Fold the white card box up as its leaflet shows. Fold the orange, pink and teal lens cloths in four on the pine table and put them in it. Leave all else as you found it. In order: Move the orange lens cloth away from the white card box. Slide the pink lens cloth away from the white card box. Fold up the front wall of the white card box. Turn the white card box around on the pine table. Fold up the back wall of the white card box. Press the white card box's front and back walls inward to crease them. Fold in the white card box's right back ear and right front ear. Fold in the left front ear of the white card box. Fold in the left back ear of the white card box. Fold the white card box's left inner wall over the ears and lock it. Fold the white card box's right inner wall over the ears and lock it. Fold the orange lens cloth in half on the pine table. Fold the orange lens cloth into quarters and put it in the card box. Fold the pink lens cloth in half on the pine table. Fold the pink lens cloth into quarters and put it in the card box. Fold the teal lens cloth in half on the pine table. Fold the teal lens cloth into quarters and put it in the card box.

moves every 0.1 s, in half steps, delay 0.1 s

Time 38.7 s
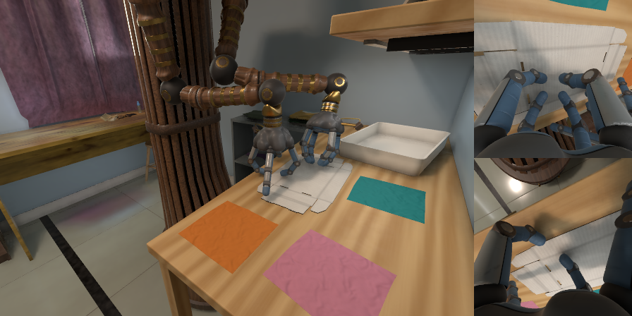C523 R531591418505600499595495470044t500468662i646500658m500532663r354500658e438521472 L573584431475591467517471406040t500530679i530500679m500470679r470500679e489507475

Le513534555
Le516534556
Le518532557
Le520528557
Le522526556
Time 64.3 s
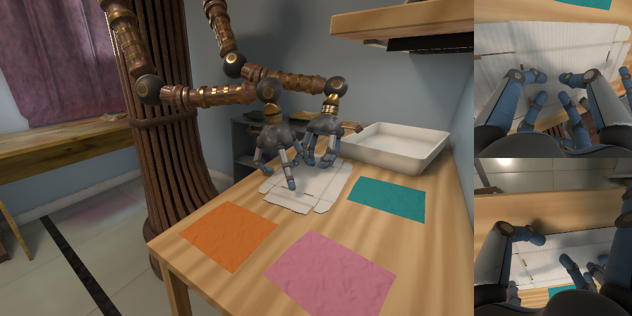C523 R537588423517598500598483505044t500468663i646500658m500532663r354500658e423519450 L573586431474591467516470406039t500530679i531502679m501471678r470500679e497501499

R480488515498512494500 L482504514
R479486516498512494500 L481504517i502497501m499495502
R476488515498512494500 L481504517i502496501
R475490517499514494500 L481506517i501496501
R473494518499514492500 L479506518i501495501m499495502
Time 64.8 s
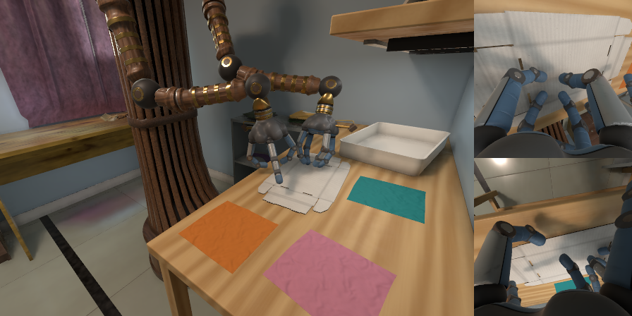C523 R531585427522597497597478495044t500468663i646500658m500532663r354500658e414523459 L569586434475591466516470406040t500530679i532502679m501470679r470500679e492504502

R471496519497516493500 L478506520i501495501
R467498521498516494500 L478504520i501495501
R467498521497516493500 L478506520
R465500520497516493500 L476506519m501495502
R463500520497516493500 L476506521
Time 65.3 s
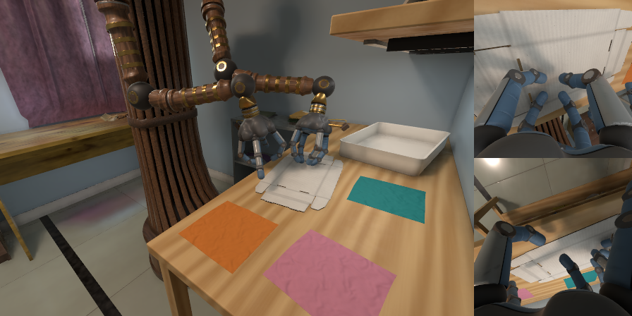C523 R524584432528595491594470481044t500468663i646500658m500532663r354500658e403525472 L564586439475591466516470406040t500530679i530500679m499470679r470500679e487508506

R462500518497516493500 L476506521
R462500518497516493500 L478506520i502497502
R462502518499516492500 L478506520
R460502517499516494500 L478506520m502495503
R459502516498516494500 L477506518
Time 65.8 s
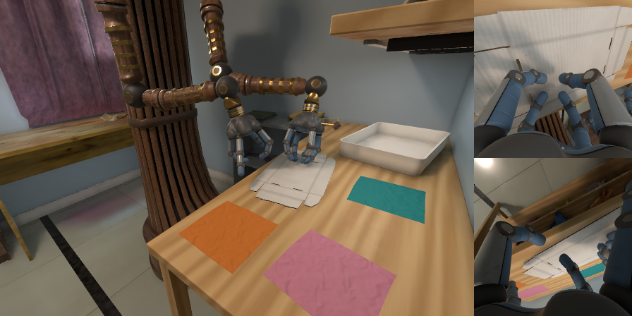C523 R513585437533593485587464467044t500468663i646500658m500532663r354500658e392525487 L559587443475591466516470406040t500530679i529500679m499470679r470500679e482512511

R459500516497516493500 L477506518
R461500515497516493500 L478506520i503497501m502494502
R460502513498514494500 L480506519
R462502512498514494500e462490527 L481506517
R465502511498514494500e461490521 L483506516i503497501
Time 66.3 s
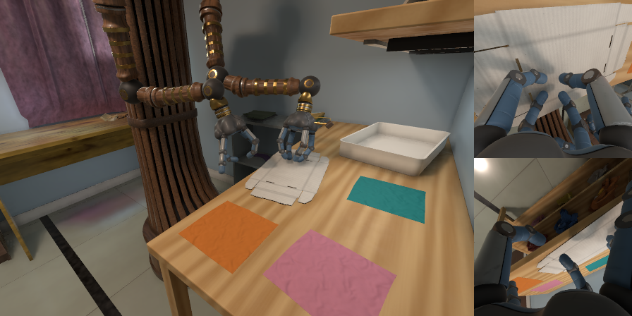C523 R503585440536591478579458456044t500468663i646500658m500532663r354500658e381522500 L554586448475591466516470406039t500530679i529500679m500471679r470500679e478515517

R465502511498512494500e463490516 L483506516i503497501m501493502
R467502510498510496500e464492511 L485506515
R474500509498508496500e470492511 L486506513
R477502508498508496500 L488506512i504497502
R486500504 L491506508
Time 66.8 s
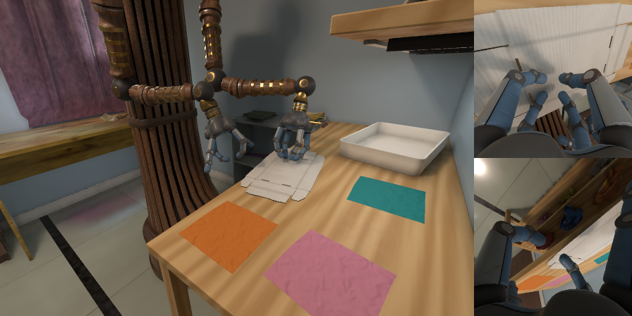C523 R495585442538589473572454449044t500468663i646500658m500532663r354500658e372519505 L551587451475591466516470406039t500530679i529500679m500471678r470500679e475516521

Lm500493503
hold
hold
Rt500504502i495500504m500500503r505500504
Rt500517506i473501519m500504513r527501519
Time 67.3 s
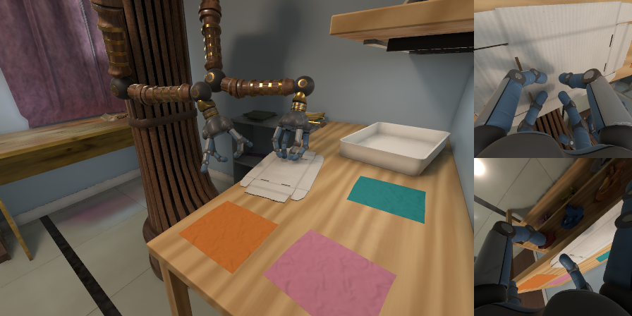C523 R494585442538588473571453448044t500468663i646500658m500532663r354500658e372519505 L550587451474591466516470406040t500530679i530501679m501471678r470500679e475517521

Rt500537506i429503533m499504522r571502533 Lm499492503
Rt500552497i404505528m499498521r596503528
Rt500544489i413504514m499496513r587503514
Rt500527487m500494504
Rt500510493m500493500
